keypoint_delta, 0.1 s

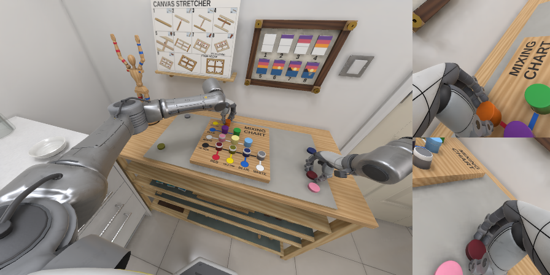R 440 499 335, 0 100 2, -4 -2 100, 33, tips 14 22 134, 26 71 136, 6 71 135, -11 43 71. L 120 455 656, 2 100 2, -74 2 -68, 31, tips 14 -24 134, 25 -72 135, 7 -71 136, -11 -46 60. Base. Camera 528, 0 67 74, 100 0 0

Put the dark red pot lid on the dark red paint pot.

R500501500499501516501501483t501513497i499495498m500495499r500500497 L500501500511499510489500490t497487497i499506499m500506498r500500500 B500500500
